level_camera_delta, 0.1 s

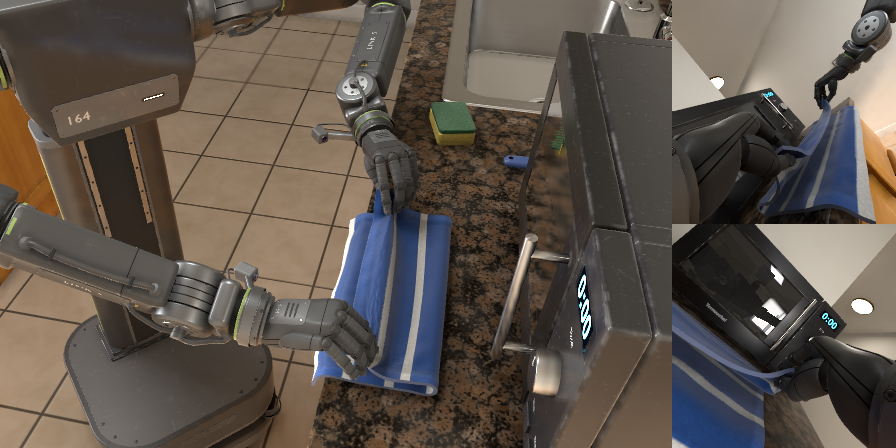R 41 587 436, 68 72 -14, 71 -69 -14, 0, tips 14 40 102, 19 49 106, 2 43 104, -10 40 102, -23 41 92. L 87 587 694, 18 72 -67, -19 69 69, 0, tips 14 -38 104, 19 -48 107, 2 -42 105, -10 -40 101, -23 -40 92. Camera 1545, 1 67 74, 100 -2 0

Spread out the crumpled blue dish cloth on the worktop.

R478513504500500500500t505532477i497474487m501493495r500500500l500500500 L478513505500505500500t501482492i498517494m501504497r500500500l500499500
